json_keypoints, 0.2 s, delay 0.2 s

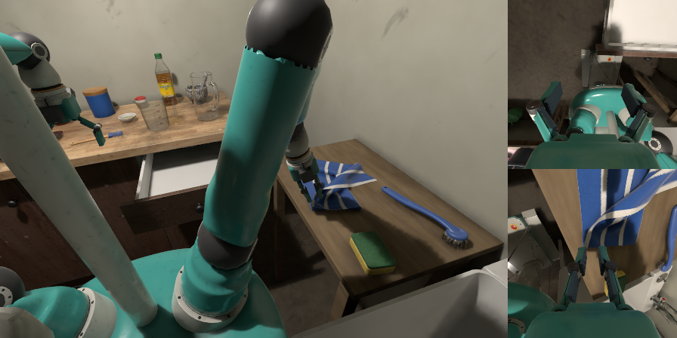R 218 -463 914, -6 -34 -94, -17 -92 34, 20. L 423 125 1082, 0 0 -100, 0 -100 0, 96. Camera -231 -185 1367, 80 -19 -57, -27 -96 -6
{"right": {"points": [225.5, -422.7, 1027.2, 221.6, -444.4, 907.5, 214.6, -481.5, 921.2]}, "left": {"points": [423.3, 125.1, 1202.2, 423.2, 67.1, 1082.2, 423.1, 183.1, 1082.1]}}

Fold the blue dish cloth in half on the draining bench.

{"right": {"points": [277.0, -483.5, 1075.3, 272.7, -491.5, 953.9, 258.6, -527.9, 963.5]}, "left": {"points": [423.1, 125.2, 1202.3, 423.0, 67.1, 1082.3, 423.0, 183.1, 1082.2]}}
